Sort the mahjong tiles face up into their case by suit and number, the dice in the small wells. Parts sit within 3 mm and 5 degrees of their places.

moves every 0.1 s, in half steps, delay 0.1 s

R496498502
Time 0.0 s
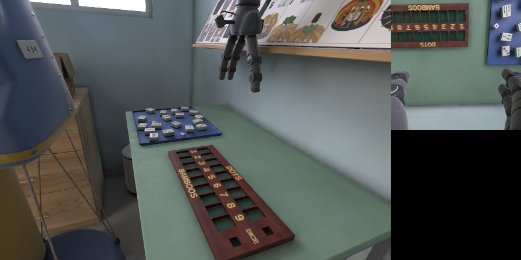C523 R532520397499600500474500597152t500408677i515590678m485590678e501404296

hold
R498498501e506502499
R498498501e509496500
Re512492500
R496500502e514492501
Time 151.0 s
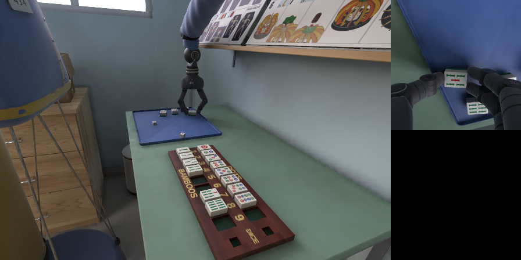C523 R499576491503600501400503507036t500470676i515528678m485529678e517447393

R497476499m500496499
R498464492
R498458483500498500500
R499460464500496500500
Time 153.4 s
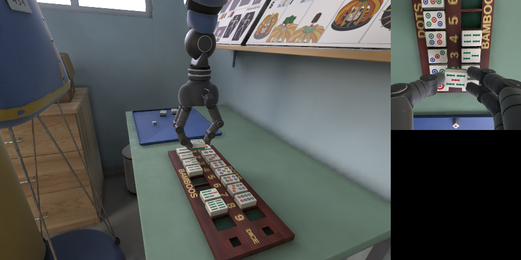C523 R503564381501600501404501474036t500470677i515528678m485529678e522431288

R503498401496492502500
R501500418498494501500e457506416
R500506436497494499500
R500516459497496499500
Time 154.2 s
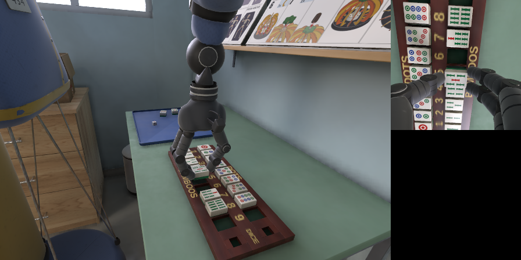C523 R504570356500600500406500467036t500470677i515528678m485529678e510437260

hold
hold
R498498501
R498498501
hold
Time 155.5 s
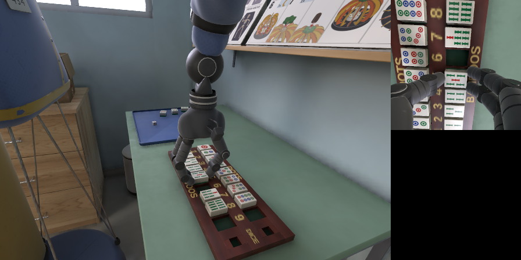C523 R504574356500600500405500468036t500470677i515528678m485529678e511440261

Rt500504499i500496499m500497499
Rt500501500i500499500m500499500
Rt500499500i500501500m500501500
Rt500498500i500502500m500502500
Rt500497500i500504500m500504500
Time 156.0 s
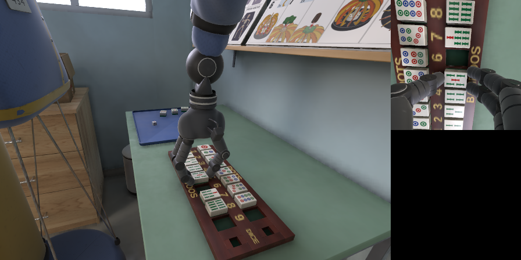C523 R504574357500600500405500468038t500469677i515528678m485529678e511440261

Rt500496500i500505500m500505500
hold
Ri500504500m500502500
R498494501
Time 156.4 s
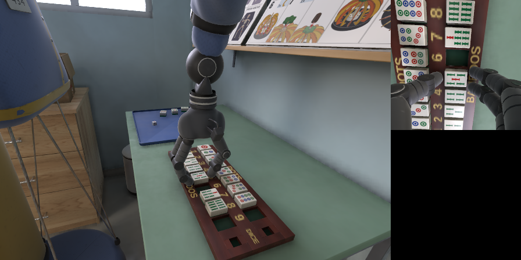C523 R504574357500600500405500468046t500465677i515533678m485534678e511440261

R498478501
R496466502e491480491
R496472502i500499500
hold
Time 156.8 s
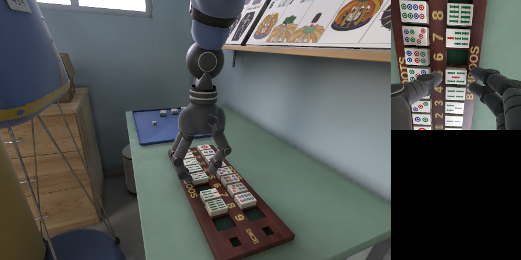C523 R504571356500600500405500468048t500464677i515535678m485534678e510438260

hold
hold
R495490516t500509500i500491500m500491500
R491482537t500502499i500498499m500499499
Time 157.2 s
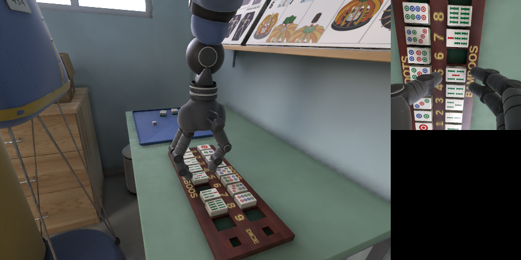C523 R504569356500600500405500468048t500464677i515534678m485534678e510437260

R486478562t500505499i500496499m500496499
R482480580t500506500i500494500m500495500e537484576
R481488595t500504500i500496500m500496500e542484598
R479494605500498500500t500504500i500496500m500496500
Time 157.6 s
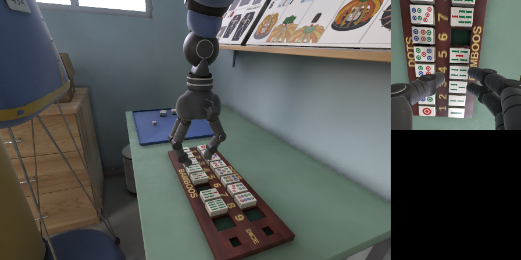C523 R502566368500600500405500468036t500470676i515529678m485529678e516434273

R477498608t500504500i500495500m500495500
R477498608i500496500e534504609
R476496606t500501500i500499500m500500501e527500608
R477496608t500504499i500497499m500498499e523504608
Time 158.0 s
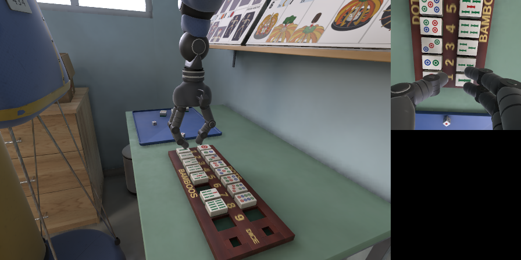C523 R498566390500600499406500467025t500476676i515523678m485524678e525432298

R475498609t500501500i500501500m500499500e518510609
R478500605t500503499i500498499m500497499e512506602
R479510596t500504499i500496499m500496499
R483520578t500499500i500500501m500499500
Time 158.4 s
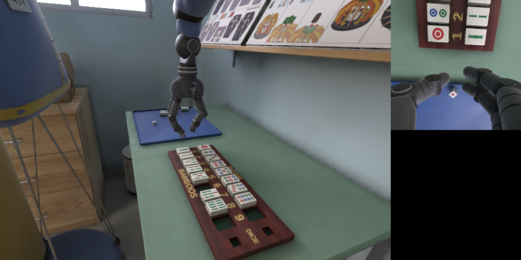C523 R493566416500600499406500467021t500478676i515522677m485522678e529433329

R488522557t500498501
R492516536i500502501
R495508516
R496502505
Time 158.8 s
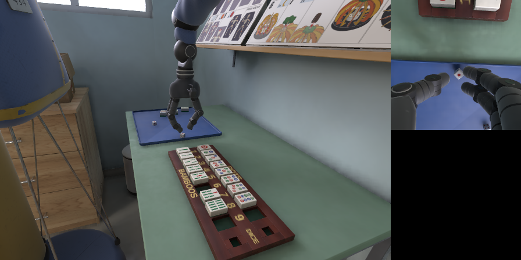C523 R491570426500600499406500467021t500478676i515521678m485521678e530437338

hold
hold
R479496491498498505500
R464496481497498511500
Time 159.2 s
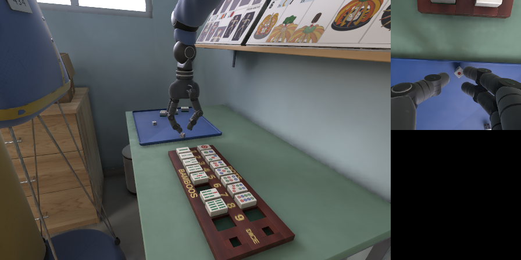C523 R491571426500600500406500467022t500477677i515522678m485521678e530438337

R464502481497498511500
R474510487498498508500e500512496
R486514496
R496510502
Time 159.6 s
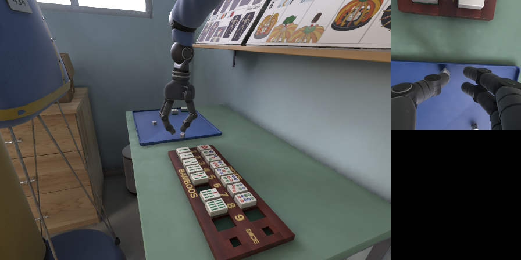C523 R485572423493600498406493465022t500477677i515522678m485521678e530439336

R505504513
R509500525
R507492521t500498501
R506484511t500497501
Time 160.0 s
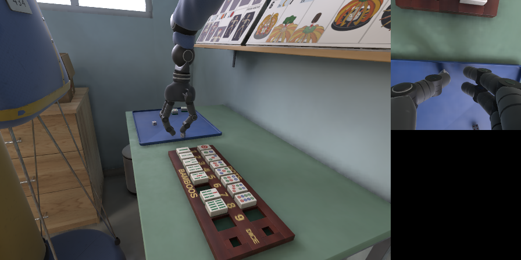C523 R485573425493600498406492465020t500479676i515522678m485521678e530440338

R523484513502500492500t500499500
R540490519505500484500
R532494517
hold
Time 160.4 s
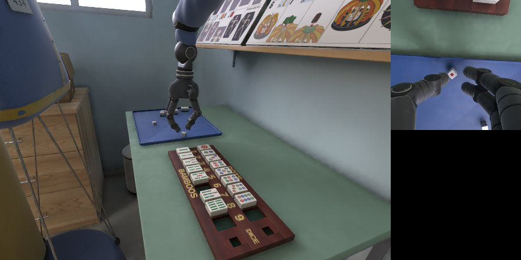C523 R491571428498600499406498465022t500477677i515522678m485521678e530438339

hold
hold
R497520499t500505500i500495500m500496500
R497538499e505526504
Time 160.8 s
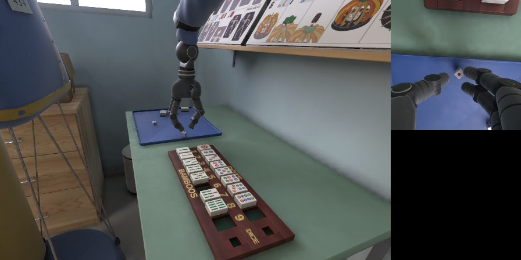C523 R493571429500600500406500465022t500477676i515522678m485521678e530439339

R496532500i500495500
R499512503t500505500i500495500m500496500
Ri500495500m500496500
Rt500505500i500495500m500496500
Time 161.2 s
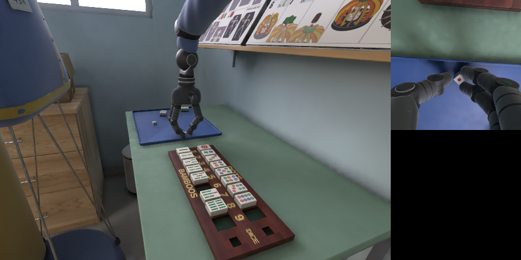C523 R493576429499600500406499465012t500482676i515516678m485517678e530441341

R496498500t500501500i500499500m500501500
R496496500t500503498i500498498m500499499
R498488501
R498476501t500504499i500496499m500496500
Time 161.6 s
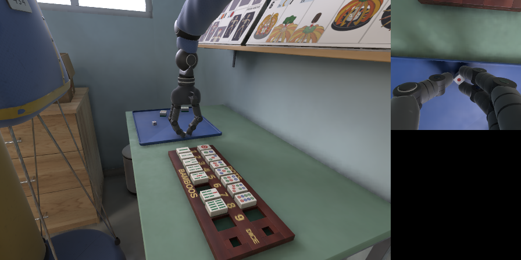C523 R492576428500600500406500465009t500484677i515515679m485516678e530441341

R500464496502498499500
R504458486502496499500m500497499
R512460471500494500500
R517468452498490501500
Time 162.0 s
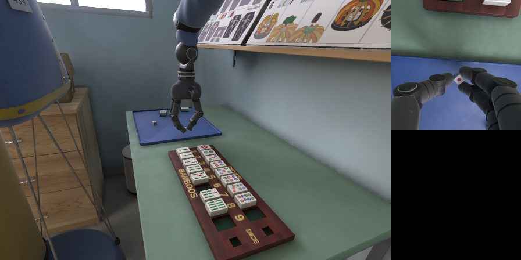C523 R493570427500600501407500464008t500484677i515514679m485515679e530437337

R527478433498486501500e494476421
R533484418500482500500e490478403
R537486409500482500500
R539486404499480498500
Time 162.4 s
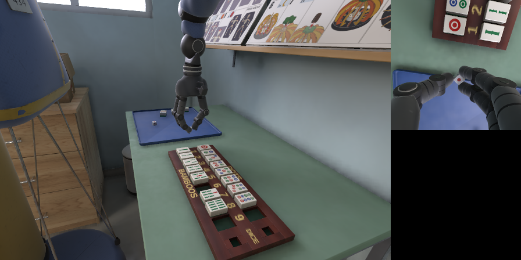C523 R500565411500600501412500453008t500484677i515514679m485515678e527431315

R538492402497480499500
R541496403497480499500t500504498e476492393
R541498403498480501500e470494391
R540498401500480500500e465500389
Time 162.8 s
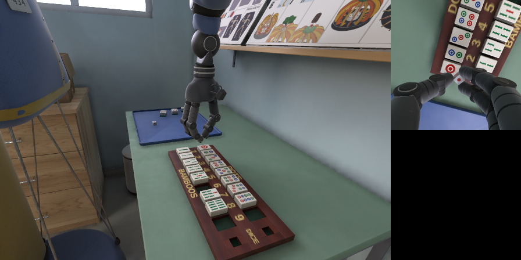C523 R507564392500600500418500442008t500484677i515514679m485515678e524430297

R540498401499480498500e461504391
R538496402499480498500e458504398
R539498404497480499500e456506399
R541498403497480499500e454506407
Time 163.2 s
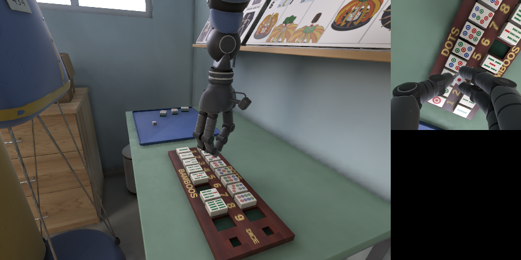C523 R516564371500600501428501431008t500484677i515514679m485515678e516429274

R541496403497480499500e450508409
R538496402497480499500e448508408
R538498402500480500500e445510416
R539498404500480500500e445518420
